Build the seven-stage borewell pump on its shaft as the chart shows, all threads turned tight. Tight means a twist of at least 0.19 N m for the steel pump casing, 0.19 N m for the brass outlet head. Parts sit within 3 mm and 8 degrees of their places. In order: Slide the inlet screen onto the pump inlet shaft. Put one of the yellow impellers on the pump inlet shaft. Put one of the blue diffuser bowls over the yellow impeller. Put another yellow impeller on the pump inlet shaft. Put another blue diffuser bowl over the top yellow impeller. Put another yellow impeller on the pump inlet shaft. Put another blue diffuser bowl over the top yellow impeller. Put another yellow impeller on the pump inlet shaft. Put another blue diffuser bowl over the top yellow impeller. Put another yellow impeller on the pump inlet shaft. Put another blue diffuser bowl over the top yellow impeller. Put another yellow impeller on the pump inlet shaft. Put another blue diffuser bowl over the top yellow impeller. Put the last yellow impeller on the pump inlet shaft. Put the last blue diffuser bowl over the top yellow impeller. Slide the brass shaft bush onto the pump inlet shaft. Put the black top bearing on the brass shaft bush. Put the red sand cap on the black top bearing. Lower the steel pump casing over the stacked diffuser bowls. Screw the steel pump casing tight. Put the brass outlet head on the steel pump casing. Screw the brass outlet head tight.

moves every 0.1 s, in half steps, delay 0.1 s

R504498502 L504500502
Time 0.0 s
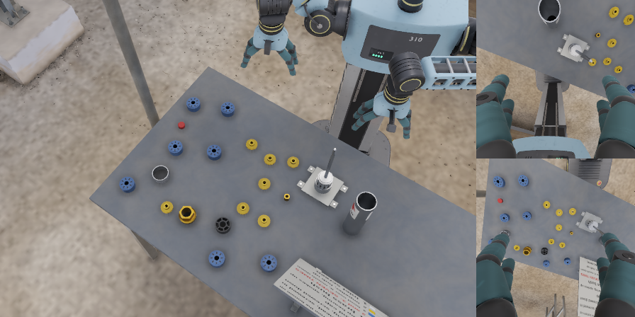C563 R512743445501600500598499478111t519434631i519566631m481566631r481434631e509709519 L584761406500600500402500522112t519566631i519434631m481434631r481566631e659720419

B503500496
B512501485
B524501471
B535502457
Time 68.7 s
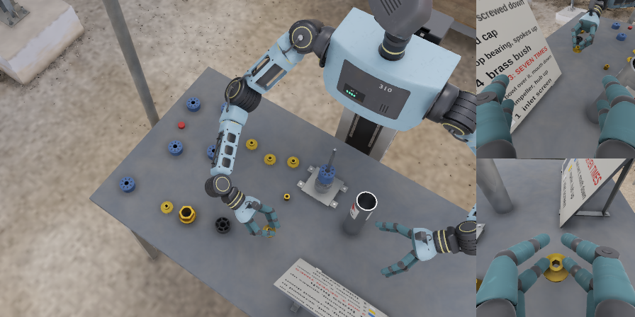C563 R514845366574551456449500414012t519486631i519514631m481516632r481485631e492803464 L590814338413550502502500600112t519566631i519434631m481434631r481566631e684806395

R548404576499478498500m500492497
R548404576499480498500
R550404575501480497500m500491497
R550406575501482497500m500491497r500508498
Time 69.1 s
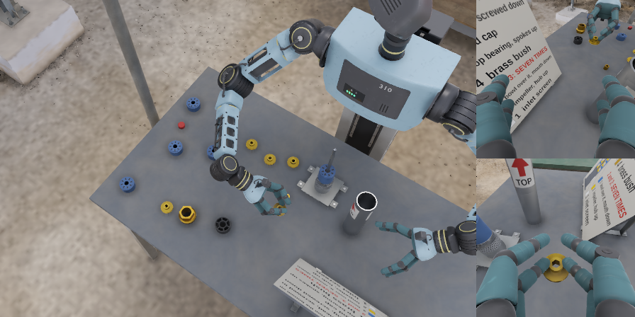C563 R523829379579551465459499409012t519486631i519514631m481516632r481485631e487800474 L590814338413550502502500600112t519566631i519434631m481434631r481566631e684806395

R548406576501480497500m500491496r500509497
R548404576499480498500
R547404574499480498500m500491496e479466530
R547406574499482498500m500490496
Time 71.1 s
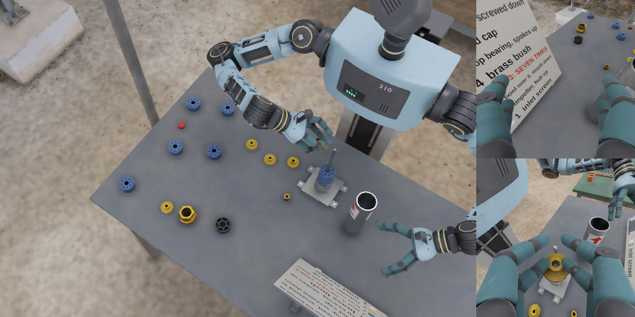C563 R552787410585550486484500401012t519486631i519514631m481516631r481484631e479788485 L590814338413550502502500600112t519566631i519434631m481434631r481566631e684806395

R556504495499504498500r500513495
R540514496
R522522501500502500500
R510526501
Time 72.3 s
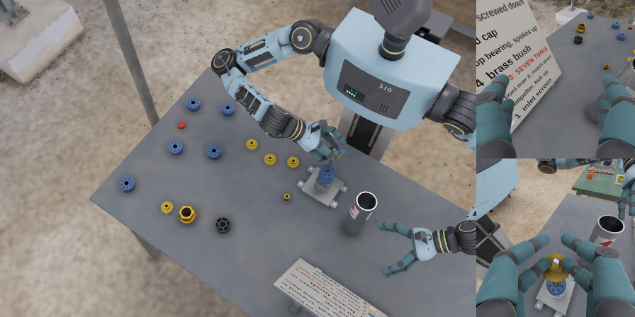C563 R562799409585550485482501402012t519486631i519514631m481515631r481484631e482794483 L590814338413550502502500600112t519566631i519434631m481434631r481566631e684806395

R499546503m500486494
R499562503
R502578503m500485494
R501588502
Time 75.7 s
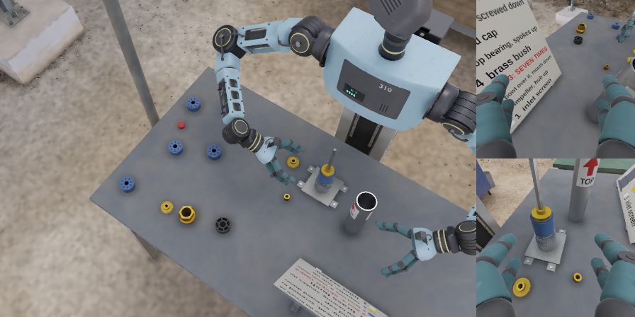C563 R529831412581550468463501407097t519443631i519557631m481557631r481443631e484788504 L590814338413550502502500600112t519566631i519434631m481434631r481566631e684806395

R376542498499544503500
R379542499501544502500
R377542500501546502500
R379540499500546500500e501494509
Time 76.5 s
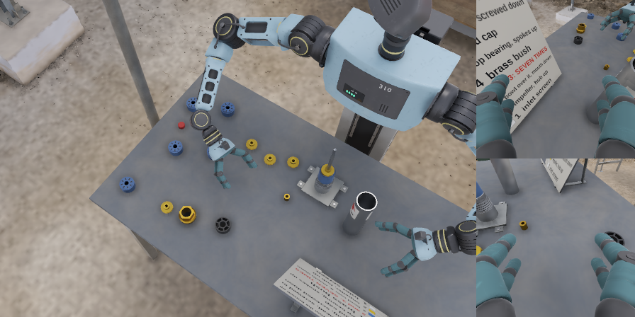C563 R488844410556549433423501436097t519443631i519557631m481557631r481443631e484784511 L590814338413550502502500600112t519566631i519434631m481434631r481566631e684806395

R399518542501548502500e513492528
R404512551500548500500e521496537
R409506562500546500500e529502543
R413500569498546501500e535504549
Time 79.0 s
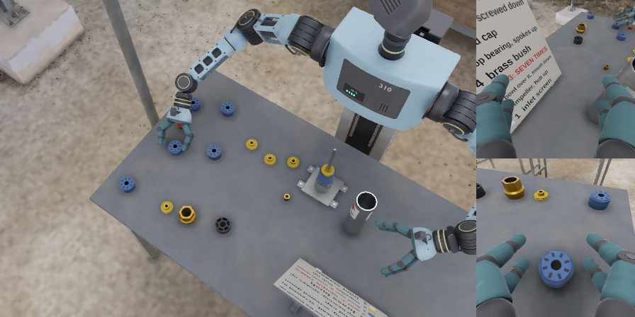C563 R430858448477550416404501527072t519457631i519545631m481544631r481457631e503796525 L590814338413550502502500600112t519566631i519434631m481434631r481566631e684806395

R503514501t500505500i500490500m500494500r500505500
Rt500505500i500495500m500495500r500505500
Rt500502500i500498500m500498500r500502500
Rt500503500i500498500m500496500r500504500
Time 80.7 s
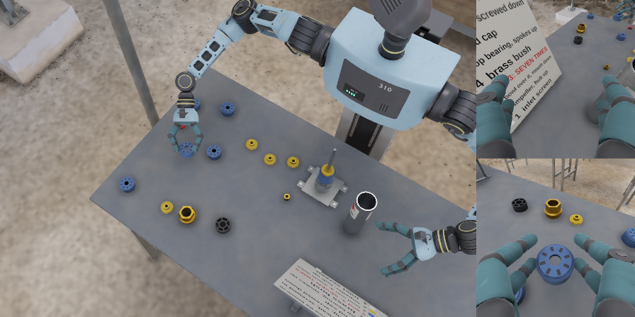C563 R445841434501550414400500499044t519470631i519530631m481532631r481467631e499785528 L590814338413550502502500600112t519566631i519434631m481434631r481566631e684806395

R586432427499452498500r500506499
R585432425500452500500m500494499r500507499
R585434428500452500500e448456459
R585434432498452501500r500507499e451456455
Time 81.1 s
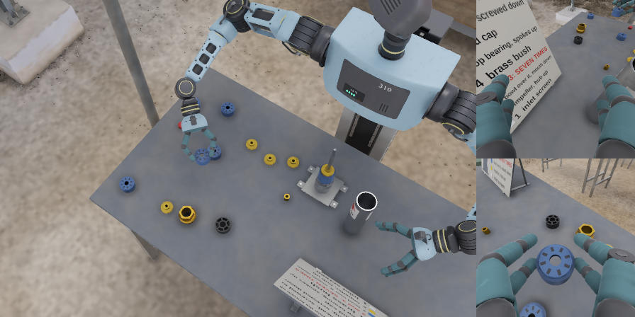C563 R460830421525550417404500471044t519470631i519530631m481532631r481468631e492779525 L590814338413550502502500600112t519566631i519434631m481434631r481566631e684806395

R586434438497452499500m500493499e460476455
R588434449499452498500r500508499e471498457
R594436457500452500500e481522458
R596440465500452500500e486532459
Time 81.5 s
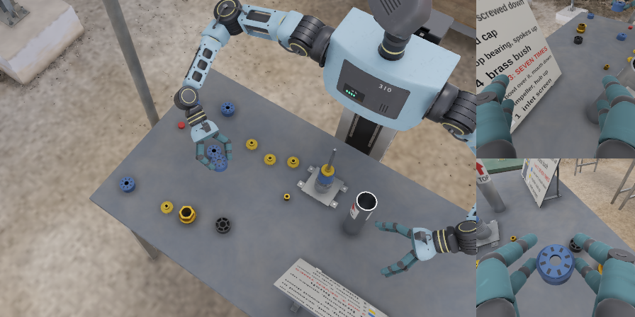C563 R476819410547550427416500446044t519470631i519530631m481532631r481468631e485774517 L590814338413550502502500600112t519566631i519434631m481434631r481566631e684806395

R602442474500452500500m500492499r500509499
R604444484500452500500
R606446492500452500500
R608448498498452501500r500509498
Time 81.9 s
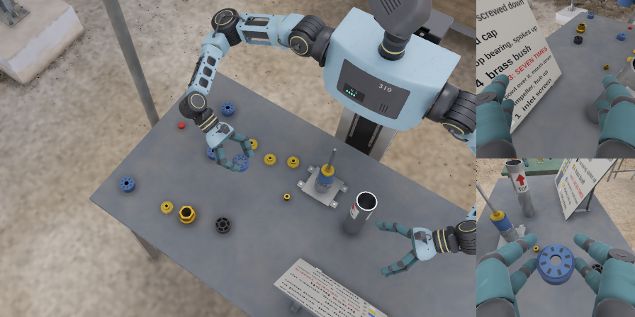C563 R493809406565550444434500424044t519470631i519530631m481532631r481468631e483779511 L590814338413550502502500600112t519566631i519434631m481434631r481566631e684806395

R611448503497452499500m500491499
R612448505499452498500
R615450506499452498500r500509498
R614450504500452500500m500490498
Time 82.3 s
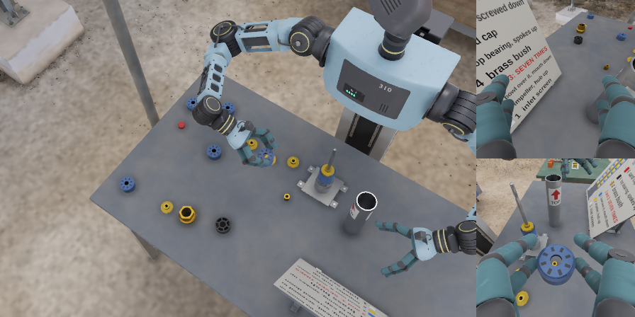C563 R513800407579550464458500409044t519470631i519530631m481532631r481469631e481784503 L590814338413550502502500600112t519566631i519434631m481434631r481566631e684806395

R614450504500452500500
R612450505499452498500m500489498r500509499
R609452507499454498500r500510499
R593458505499462498500
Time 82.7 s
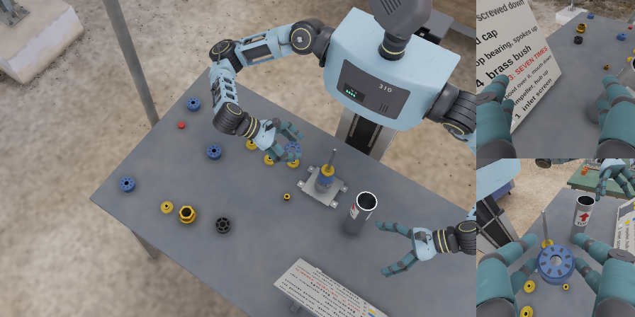C563 R532792408586550487485500401044t519470631i519530631m481532631r481468631e481790489 L590814338413550502502500600112t519566631i519434631m481434631r481566631e684806395

R571468505500470500500m500489498
R543480504500482500500
R519490504r500511498
Rm500488498
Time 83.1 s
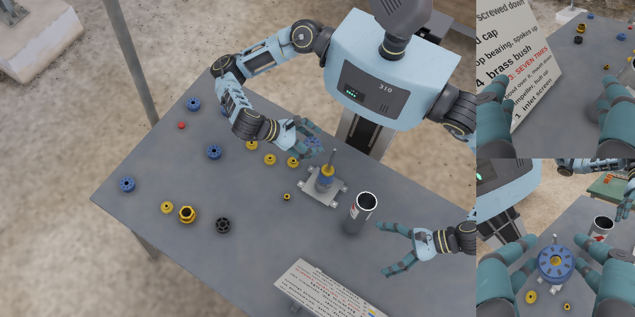C563 R544787409586550502502500400044t519470631i519530631m481532631r481468631e482793476 L590814338413550502502500600112t519566631i519434631m481434631r481566631e684806395

hold
hold
Rr500512498
R504500502
R521500503
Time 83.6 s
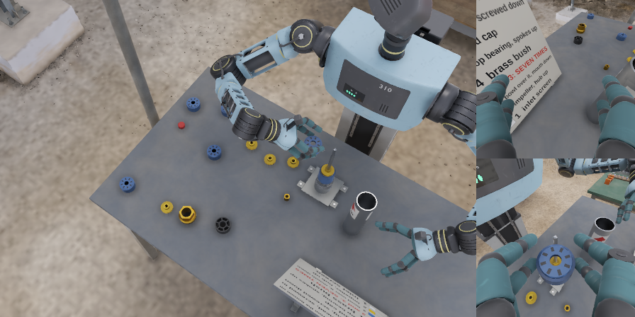C563 R544787409587550502502500400044t519470631i519530631m481532631r481468631e482793475 L590814338413550502502500600112t519566631i519434631m481434631r481566631e684806395

R542500502m500487498
R557500504
R566500503
R567502505r500513498
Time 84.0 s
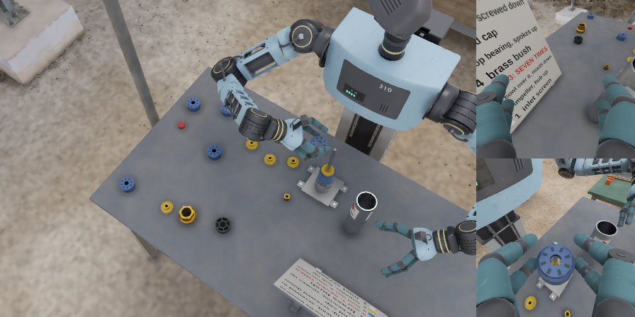C563 R550787409587550502502500400044t519470631i519530631m481531631r481468631e483794474 L590814338413550502502500600112t519566631i519434631m481434631r481566631e684806395

R563506505
R545520504r500513497
R525534503m500486497
R509544504
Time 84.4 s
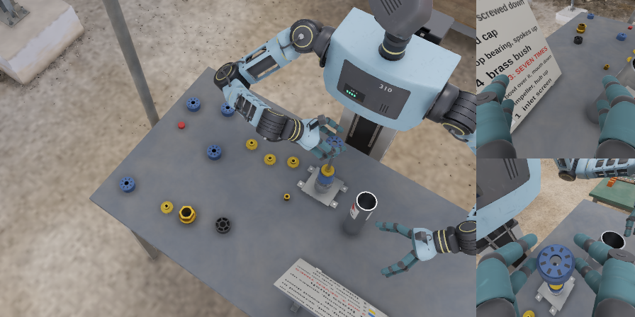C563 R559788409586550502502500400044t519470631i519530631m481531631r481468631e485796470 L590814338413550502502500600112t519566631i519434631m481434631r481566631e684806395

R502550503r500514497
R499558503
R500566504
R500578504
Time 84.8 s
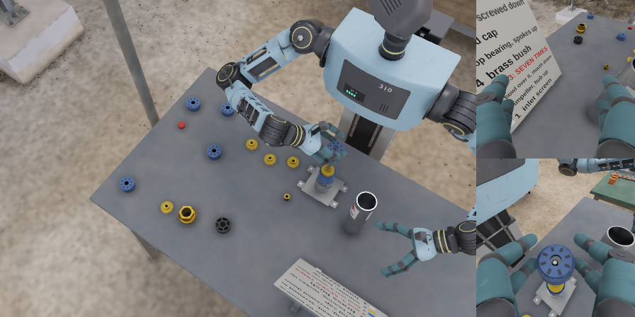C563 R562797409587550502502500400044t519470631i519530631m481531631r481469631e486799473 L590814338413550502502500600112t519566631i519434631m481434631r481566631e684806395

R499586503
R499594503m500485497
R499594503
R499592503r500515497
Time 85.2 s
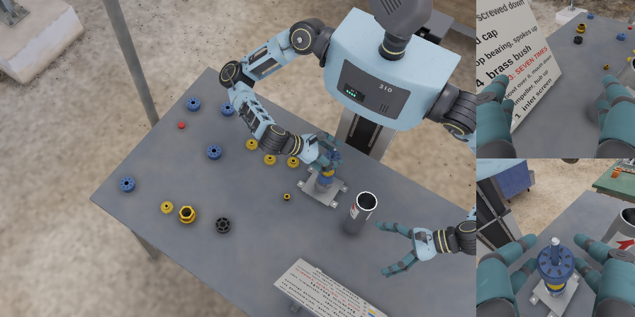C563 R562812409587550502502500400044t519470631i519530631m481531631r481469631e489803478 L590814338413550502502500600112t519566631i519434631m481434631r481566631e684806395

R499584503
R499566503
R499542503
R501522502m500484497
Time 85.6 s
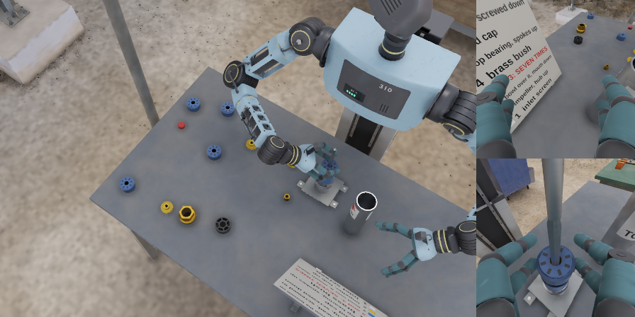C563 R561827409587549502502500400044t519470631i519530631m481531631r481469631e492806481 L590814338413550502502500600112t519566631i519434631m481434631r481566631e684806395

hold
Rr500516497
Rm500484496
hold
Rt500494500i500506500m500490498r500510498
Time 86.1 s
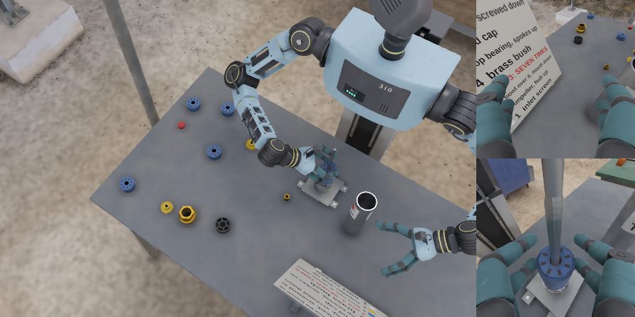C563 R562829409587550502502500400044t519470631i519530631m481531631r481469631e492807482 L590814338413550502502500600112t519566631i519434631m481434631r481566631e684806395

Rt500489500i500511500m500496499r500504499
Ri500510500m500498499r500502499
Rm500499499r500501499
Rm500501499r500499500
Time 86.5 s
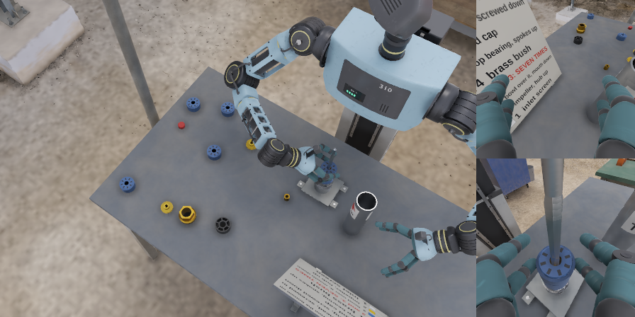C563 R562829409587550502502500400062t519460631i519539631m481532631r481467631e492807482 L590814338413550502502500600112t519566631i519434631m481434631r481566631e684806395

Rm500502500r500498500
Rm500504500r500497500
Rm500505500r500495500
Rm500506500r500494500
Rm500505501
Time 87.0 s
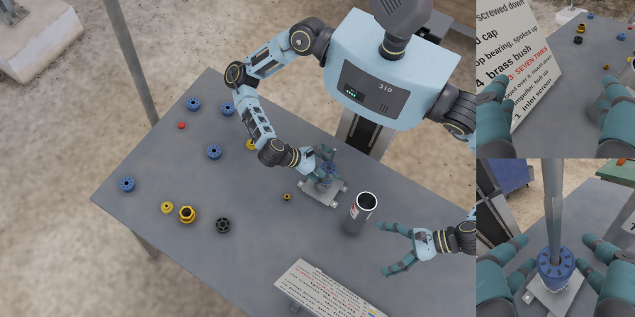C563 R562829409587550502502500400065t519459631i519541631m481535631r481465631e492807482 L590814338413550502502500600112t519566631i519434631m481434631r481566631e684806395

R499498503r500496501
R494498502m500502500r500498500
R485496502m500501500
R461494501
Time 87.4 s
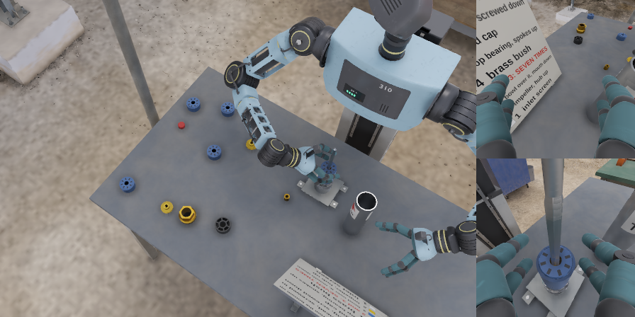C563 R561829409587550502502500400065t519459631i519541631m481540631r481460631e492806482 L590814338413550502502500600112t519566631i519434631m481434631r481566631e684806395

R436490503
R414490509
R401492520500498500500
R398500541
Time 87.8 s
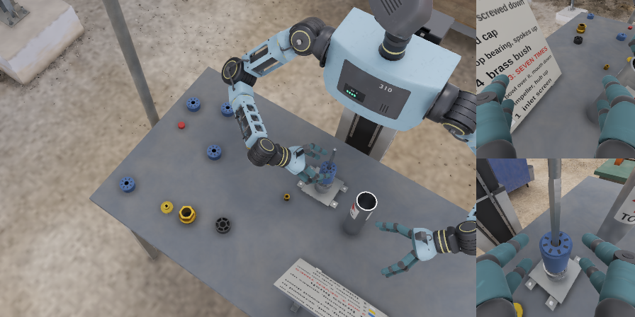C563 R554828409587550502502500400065t519459631i519541631m481541631r481459631e490804484 L590814338413550502502500600112t519566631i519434631m481434631r481566631e684806395

R398510564500496500500
R403526578500496500500e478454566
R409542584500494500500
R415560579
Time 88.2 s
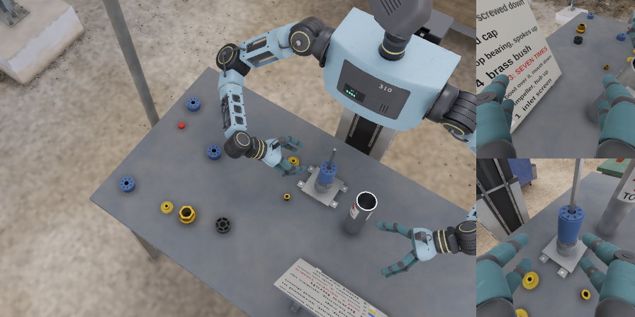C563 R534829418587550503503500400065t519459631i519541631m481541631r481459631e486797493 L590814338413550502502500600112t519566631i519434631m481434631r481566631e684806395

R422574575
R431580567500496500500
R445582559 L501500502
R469574541501496502500
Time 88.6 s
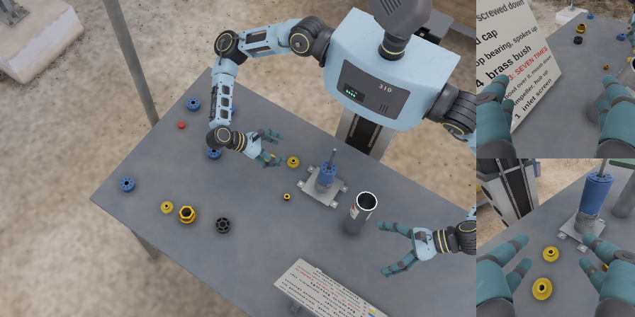C563 R520841431587549504505499400065t519459631i519541631m481541631r481459631e485792501 L590814338413550502502500600112t519566631i519434631m481434631r481566631e684806395

R493562526
R503540512
hold
hold
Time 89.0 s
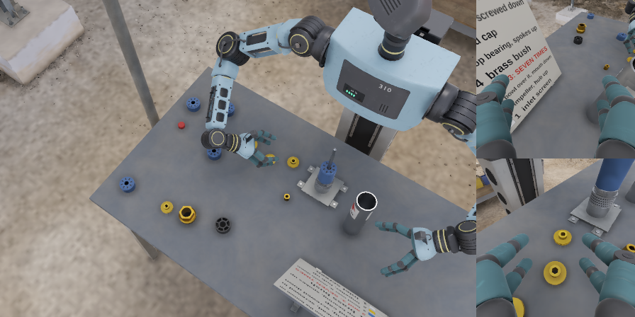C563 R516852436587549505506500400065t519459631i519541631m481541631r481459631e486795502 L590814338413550502502500600112t519566631i519434631m481434631r481566631e684806395

hold
hold
R503514501t500506500i500494500m500494500r500506500
R503528501t500512500i500488500m500488500r500512500
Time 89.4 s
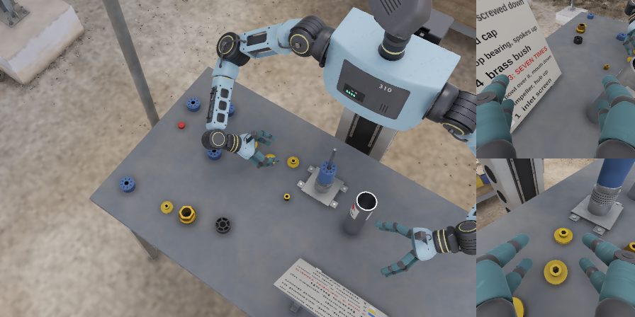C563 R516853436586550506507500400065t519459631i519541631m481541631r481459631e486795502 L590814338413550502502500600112t519566631i519434631m481434631r481566631e684806395

R503538501t500512500i500488500m500488500r500512500
R501536502t500512500i500488500m500488500r500512500
R501530502t500512500i500488500m500488500r500512500
R499524503t500512500i500488500m500488500r500512500
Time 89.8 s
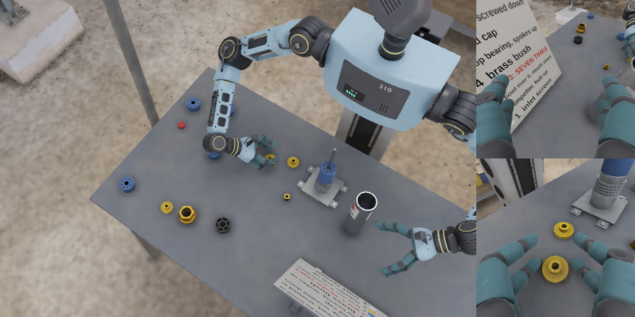C563 R517859436587550506507500400039t519473631i519528631m481528631r481472631e488798500 L590814338413550502502500600112t519566631i519434631m481434631r481566631e684806395

Rt500511500i500488500m500488500r500512500
Rt500503499i500496499m500496499r500504499
R500502500t500503500i500496500m500496500r500504500
Rt500503499i500496499m500496499r500503499
R501502502m500496499
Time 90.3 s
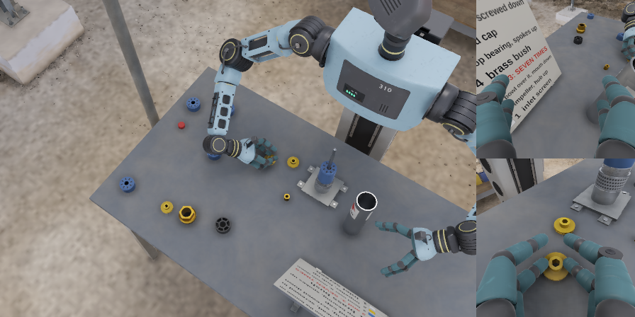C563 R516861436587550506507500400018t519483631i519517631m481518631r481482631e489799499 L590814338413550502502500600112t519566631i519434631m481434631r481566631e684806395

R501504502
hold
R501502502
R501494502
R501482502
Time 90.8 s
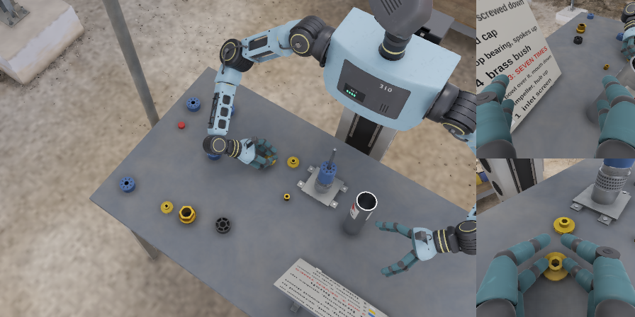C563 R516861436586550506507500400011t519487630i519514630m481516631r481483631e489799499 L590815338413550502502500600112t519566631i519434631m481434631r481566631e684806395

R503462501
R506442498
R518420487
R529404475502502499500
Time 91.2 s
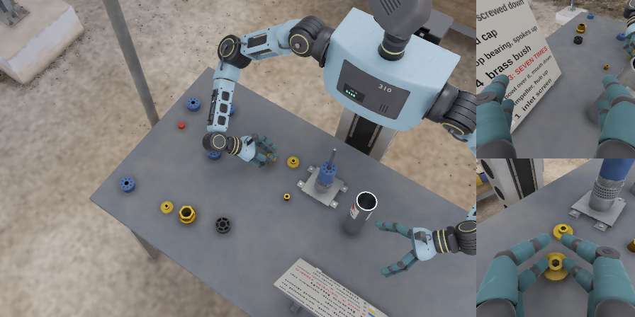C563 R517855436586550506507500400011t519487630i519514630m481516631r481483631e487797500 L590814338413550502502500600112t519566631i519434631m481434631r481566631e684806395

R539392461
R547384454e483476492
R550380452499502498500
R552378451
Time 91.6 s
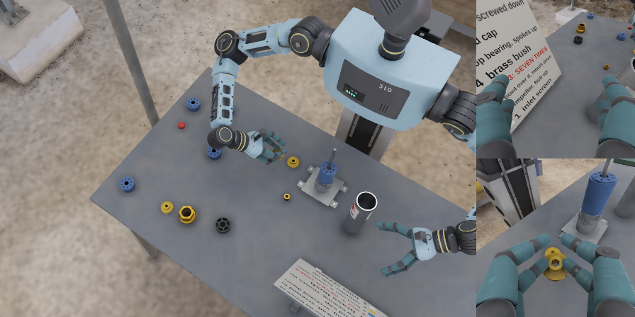C563 R523836429586551505506501400011t519487630i519514630m481516631r481483631e485793501 L590814338413550502502500600112t519566631i519434631m481434631r481566631e684806395

R553378453499502498500
R552378451
R552378451499504498500
R552378451
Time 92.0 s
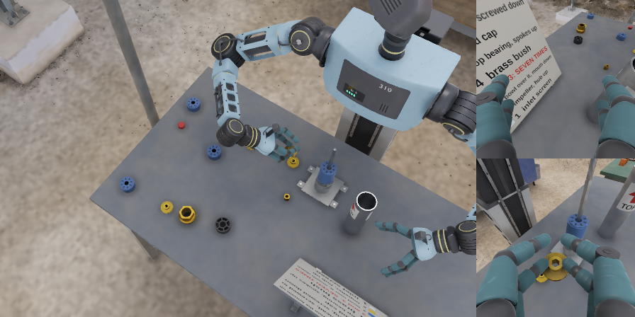C563 R532815421586551504505500400011t519487630i519514630m481516631r481483631e482791496 L590814338413550502502500600112t519566631i519434631m481434631r481566631e684806395

R552378451
R551384454
R544400461501502497500
R533422470
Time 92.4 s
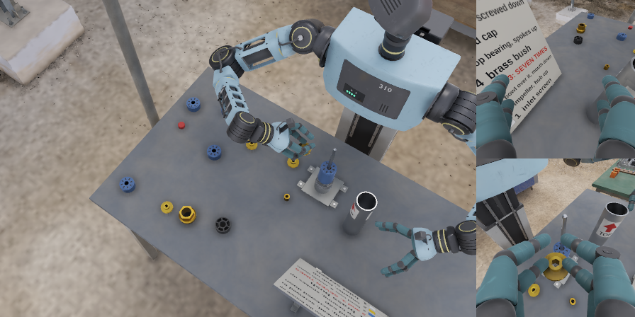C563 R540797413586551503504500400011t519487630i519514630m481516631r481483631e481791484 L590814338413550502502500600112t519566631i519434631m481434631r481566631e684806395

R520452483
R510476494
hold
hold
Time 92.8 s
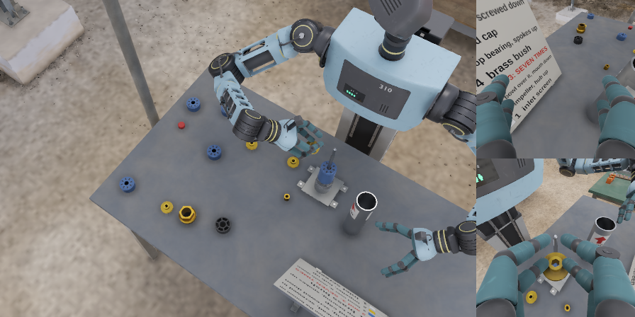C563 R544787409586550503503501400011t519487630i519514630m481516631r481483631e481790475 L590815338413550502502500600112t519566631i519434631m481434631r481566631e684806395

hold
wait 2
R521500503
R541502505
R558502506
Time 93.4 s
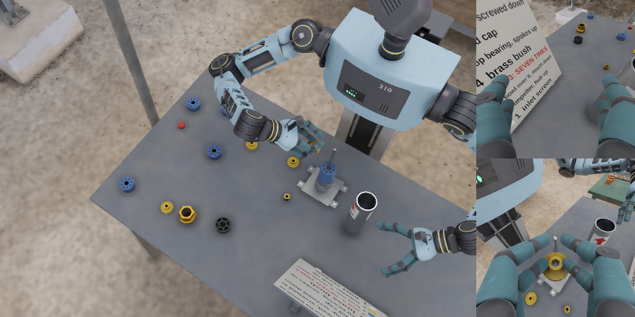C563 R546787409587550503503500400011t519487630i519514630m481516631r481483631e481791475 L590814338413550502502500600112t519566631i519434631m481434631r481566631e684806395

R564502504
R567502505
R563504505
R545510504
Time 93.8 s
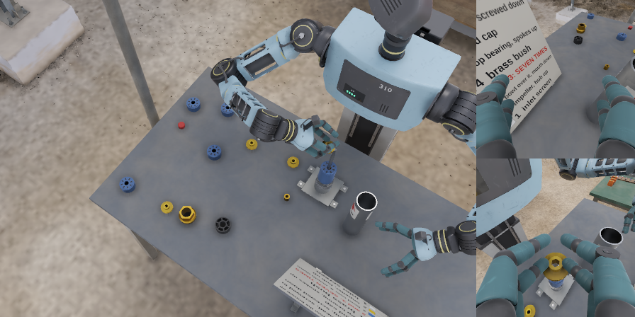C563 R557788409586550503503501400011t519487630i519514630m481516631r481483631e482793472 L590815338413550502502500600112t519566631i519434631m481434631r481566631e684806395

R527518505
R512526504
R504530502
R499530503
